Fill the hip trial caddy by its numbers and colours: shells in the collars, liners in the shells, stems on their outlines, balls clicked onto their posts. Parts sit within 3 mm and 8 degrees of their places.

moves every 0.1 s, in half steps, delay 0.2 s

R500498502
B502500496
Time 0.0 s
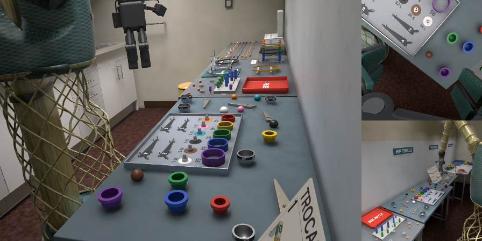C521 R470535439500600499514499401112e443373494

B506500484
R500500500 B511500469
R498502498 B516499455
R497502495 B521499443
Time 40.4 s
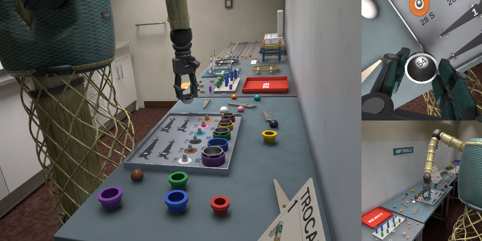C521 R498586539500600501407500463050e482423481

R529498396500518500500e457502428
R527498395498518500500e455506428
R527498395498518500500e454508432
R527500395500518500500e456510436
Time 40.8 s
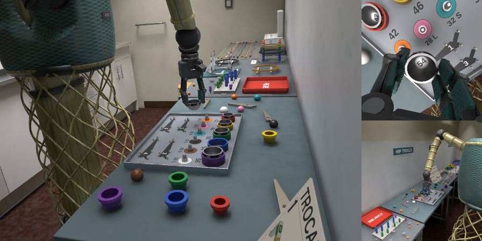C521 R504586516500600501403500476050e473423465

R526498397500518500500e454514436
R527498395498518500500e455516440
R527500393498518500500e454520442
R529502396498518500500e458524447
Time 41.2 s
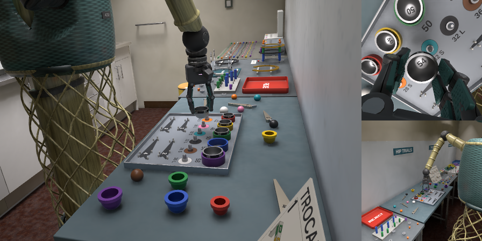C521 R510586493500600501401500489050e462426450

R528506400500516500500e463528452
R525512405500514500500e469530459
R519518422498510500500e480530469
R514524448498506500500
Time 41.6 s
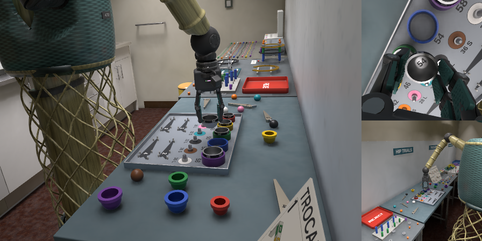C521 R516586470500600501400500502050e452431437

R509520475
R504508493
hold
hold
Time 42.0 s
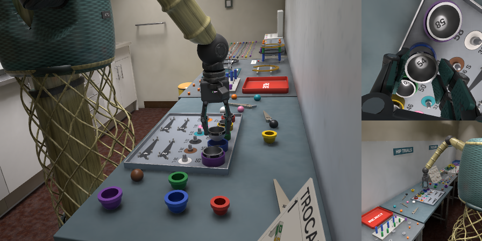C521 R519591457500600500400499507050e450438432

hold
R500520502
R500536502
R500538502
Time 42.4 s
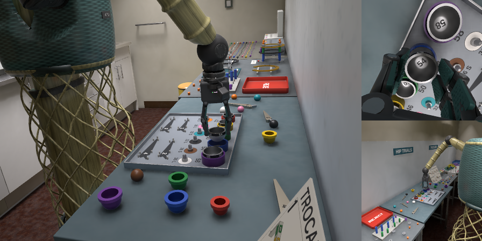C521 R519591457500600500400500507050e451439433

R502528502e510520502
R500516502e504514499
Re502504500
hold
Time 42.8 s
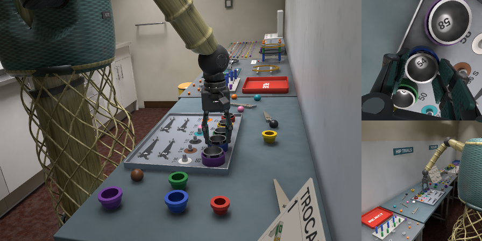C521 R519599457499600500400499507051e453443433

R500500502
R500500502500500500520
hold
hold
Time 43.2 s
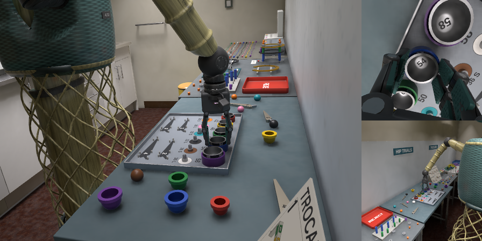C521 R519599457500600500400500507050e454443434

hold
R500496502
R498480500
R494464491
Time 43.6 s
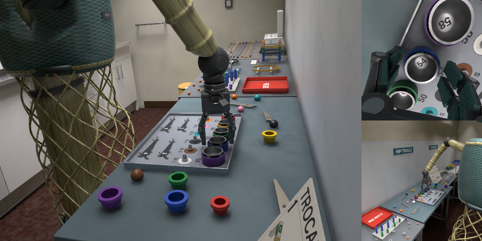C521 R519599457500600500400500507071e454443434

R476464465e456478473
R459474439e435486457
R448486420e428494451
R445494416500500500500e428500453
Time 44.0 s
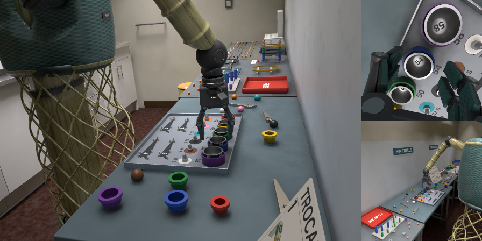C521 R517593454500600500400500507071e449439431

R447498418e431504458
R446500420e434506463
R448500420e434506464
R448502420e432512464
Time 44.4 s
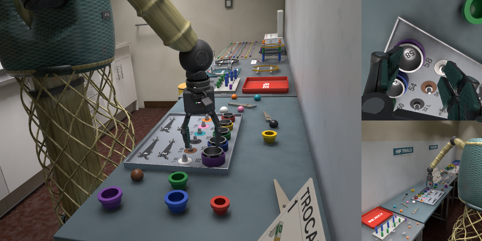C521 R505592436500600500400500507071e433439421

R450504423e435512469
R455506430e444512475
R467508449e461514482
R478510467
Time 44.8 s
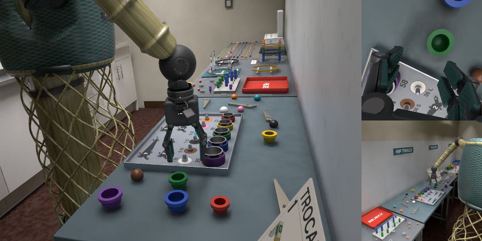C521 R494592419500600500400500507071e418441413

R489508486
hold
hold
hold
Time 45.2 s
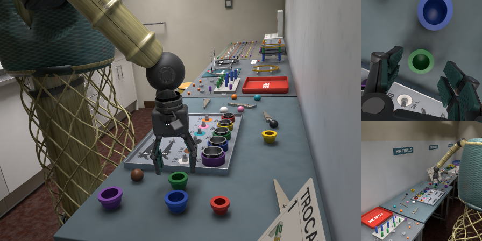C521 R488594411500600500400500507071e412443411

hold
hold
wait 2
R502512502
R504526501
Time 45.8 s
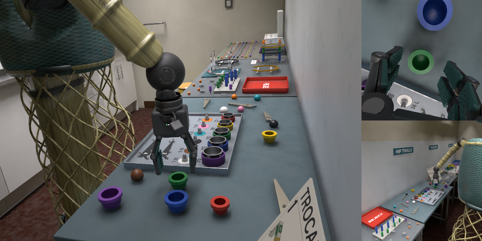C521 R488594411500600500400500507071e412443411

R504528501
R502522500
R498512502
hold
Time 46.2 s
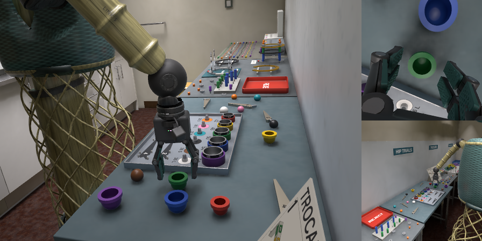C521 R489599411500600500400500507071e415446411

R500498502
hold
R502500502500500500460
R500500502500500500460
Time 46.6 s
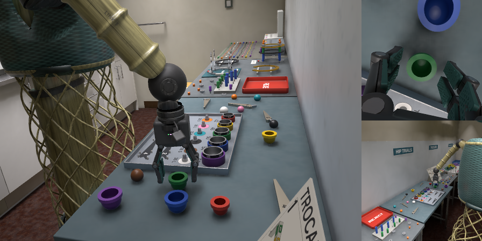C521 R489600411500600500400500507071e416447411

R500498500500500500460
R500498500500500500460
R500496502500500500490
R500478502500500500490e486490497
